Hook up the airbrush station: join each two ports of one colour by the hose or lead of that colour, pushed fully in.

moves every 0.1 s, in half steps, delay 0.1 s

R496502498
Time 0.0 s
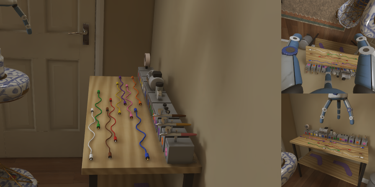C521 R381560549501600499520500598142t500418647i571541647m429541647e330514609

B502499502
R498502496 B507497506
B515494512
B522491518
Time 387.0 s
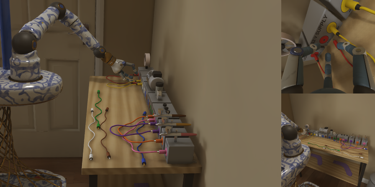C521 R499655733579560514441580490040t500468647i531518647m486508646e388561710

Rm485508501
Rm488507501
R497496495500500500500m493504500
R487486493499500504500
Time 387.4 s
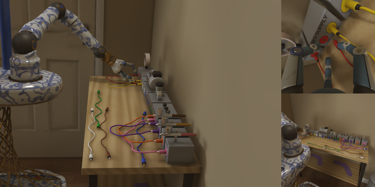C521 R499655733579560514441580490052t500468647i531518647m471517647e388561710

R475474491498500510500
R468462489496500518500
R467454491495500525500
R470450489496500530500
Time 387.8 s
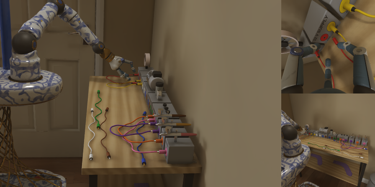C521 R495651732574566513435575489055t500468647i532519647m468519647e387553706

R473450490496500528500
R479458491495500523500
R485470495496500518500
R493482494
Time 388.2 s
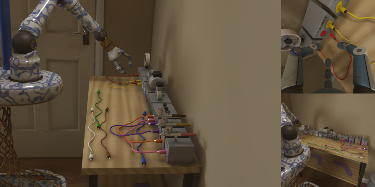C521 R489641731560579511422561486055t500468647i532519647m468519647e389539695

hold
hold
hold
hold
R497500497500500500500
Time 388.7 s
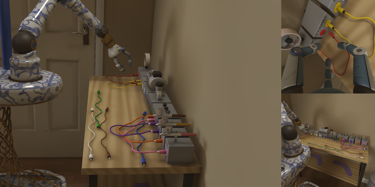C521 R488639731557582510419558486055t500468647i532519647m468519647e390537693

R497502497
hold
hold
hold
Rt500513500i486492500m513492500
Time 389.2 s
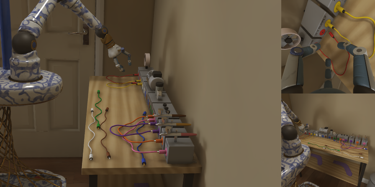C521 R487639731557582510419557486055t500468647i532519647m468519647e390537693

hold
Rm512493500
Rt500503500
hold
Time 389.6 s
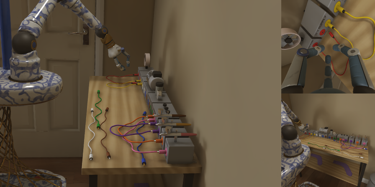C521 R487639731557582510419557486027t500481647i519511647m480511647e390537693

hold
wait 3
R501506496501508496500
R505512497502518492500
R507518497500526490500
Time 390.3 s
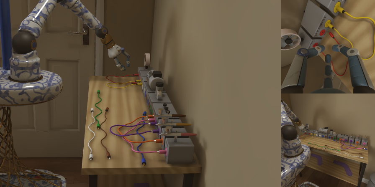C521 R488640731557581509420558488025t500481647i518511647m482510647e389538695

R507518497499530485500
R507520497499532484500
R508520500499534484500
R509520498499534485500
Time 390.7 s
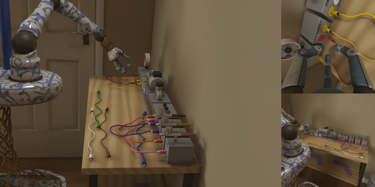C521 R490644731565576496424565505025t500481647i518511647m482510647e381551707

R508520500497534485500
R508518500495532485500e502630539
R508518500495530487500
R509518498496524489500
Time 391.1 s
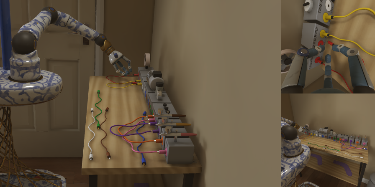C521 R492648731569569477435573521025t500481647i518511647m482510647e375571716

R509516496498516491500
R505510497
hold
hold
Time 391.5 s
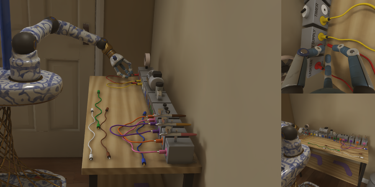C521 R494652731569564467442577527025t500481647i518511647m482510647e376583718

R497498495
R499500494
R513512488
R529524482500498500500
